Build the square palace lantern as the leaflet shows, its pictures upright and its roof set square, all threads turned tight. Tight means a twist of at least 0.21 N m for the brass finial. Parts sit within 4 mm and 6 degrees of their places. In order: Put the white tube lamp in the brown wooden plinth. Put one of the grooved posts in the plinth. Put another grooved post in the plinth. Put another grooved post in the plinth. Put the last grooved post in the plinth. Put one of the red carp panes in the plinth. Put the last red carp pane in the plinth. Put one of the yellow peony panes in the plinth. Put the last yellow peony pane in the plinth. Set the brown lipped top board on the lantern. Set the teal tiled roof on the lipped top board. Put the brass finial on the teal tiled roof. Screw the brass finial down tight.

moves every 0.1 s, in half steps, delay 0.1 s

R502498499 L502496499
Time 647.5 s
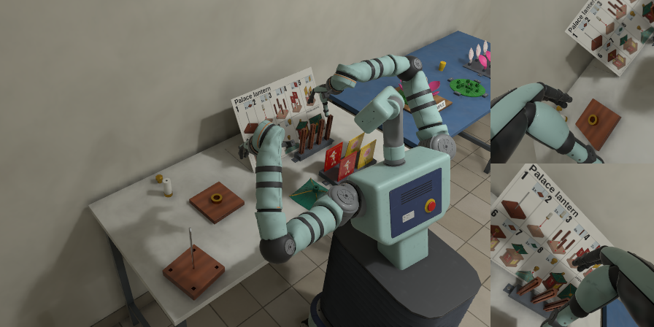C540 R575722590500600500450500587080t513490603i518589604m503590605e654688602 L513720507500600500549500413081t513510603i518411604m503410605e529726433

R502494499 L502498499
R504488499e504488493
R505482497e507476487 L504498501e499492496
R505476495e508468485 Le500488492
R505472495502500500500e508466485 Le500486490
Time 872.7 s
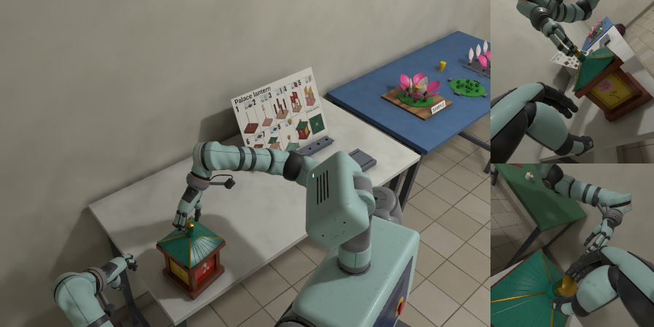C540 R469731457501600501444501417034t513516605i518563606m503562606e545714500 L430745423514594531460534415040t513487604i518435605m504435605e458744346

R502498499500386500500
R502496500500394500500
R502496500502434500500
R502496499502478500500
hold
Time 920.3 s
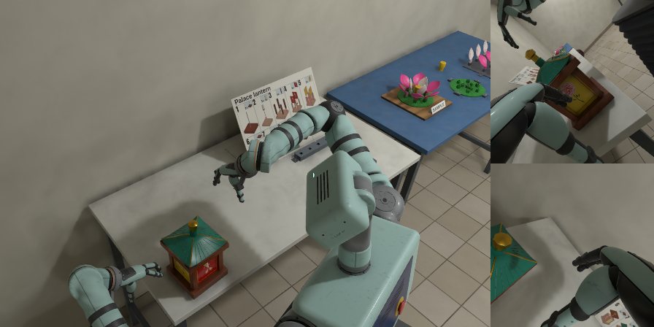C540 R498716477499600500424500565080t512489603i517589604m503590605e568676510 L439760426519597516430525433081t513511603i518411604m503409605e459744354

R546496531500476498500
R523498516500488498500
L500500498
hold
hold
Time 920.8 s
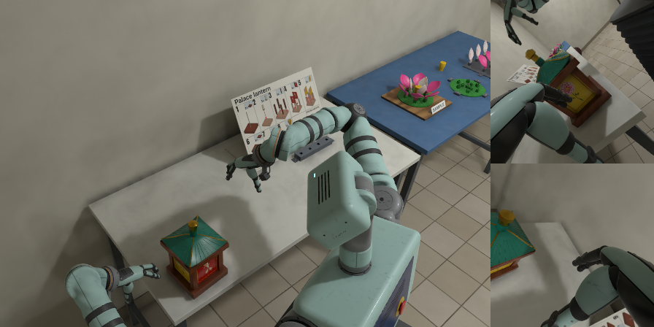C540 R506716482500600500415500552080t512489603i517589604m503590605e585682516 L438760424518597515430523433081t513511603i518411604m503410605e458743353

hold
hold
R503498497 L504496501
R503498495 L506498501
hold
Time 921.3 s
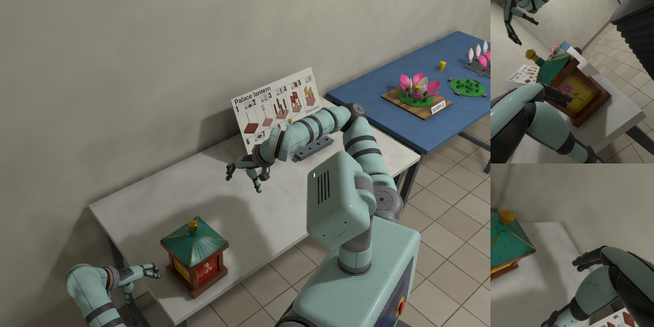C540 R506716482500600500415500552080t512489603i517589604m503590605e584682516 L438759424518597515430523433081t513511603i518411604m503410605e458743353

hold
hold
hold
hold
hold
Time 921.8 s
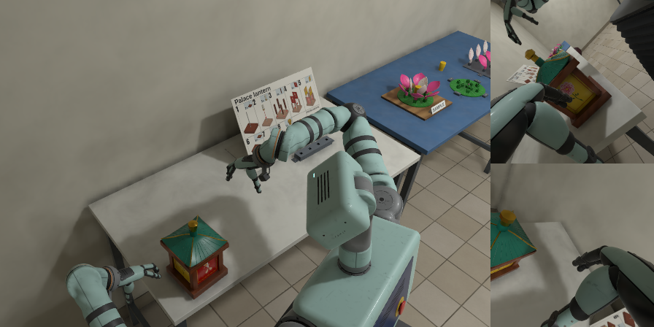C540 R506716482500600500415500553080t512489603i517589604m503590605e584682516 L438760425518597515430523433081t513511603i518411604m503410605e458743353

hold
hold
hold
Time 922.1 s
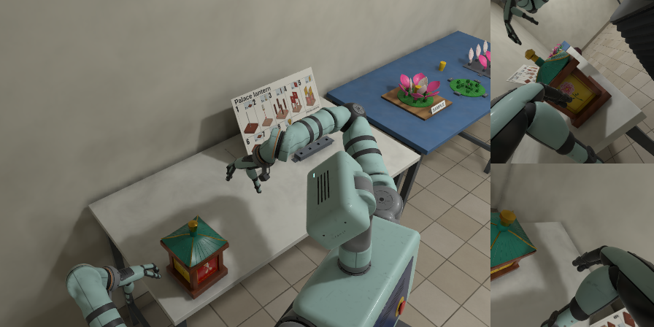C540 R506716482500600500415500553080t512489603i517589604m503590605e584682516 L438760425518597515430523433081t513511603i518411604m503410605e458743353

hold
hold
hold
hold
hold
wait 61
done
